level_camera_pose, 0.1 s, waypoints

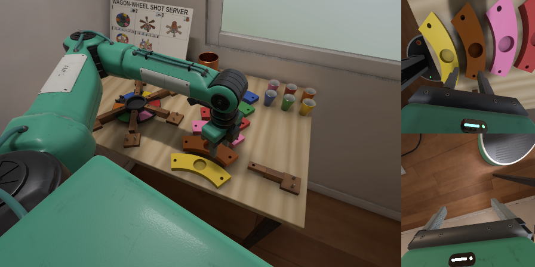R 548 348 -80, 0 100 0, -85 0 52, 110. L 55 450 316, -1 100 0, 71 0 71, 46. Base. Head 32 50. Camera 1316, 0 77 64, 100 0 0
R637587230500600500415500552110 L514612329499600500571500571046 B500500500 E500500

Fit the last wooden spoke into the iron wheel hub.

L534613321500600500557499582046 E499500
